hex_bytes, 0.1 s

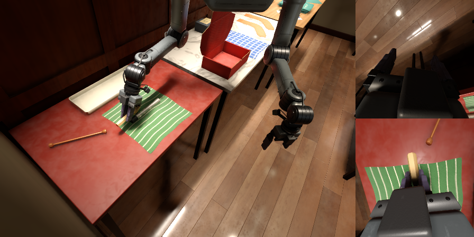R -196 677 590, -24 90 -35, -82 0 57, 22. L 488 712 484, 0 100 0, -99 0 -11, 94. Base. Camera 746, 5 75 66, 100 -6 0

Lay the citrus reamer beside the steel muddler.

70A8517887F5803817FFF800800800800800800000800800800
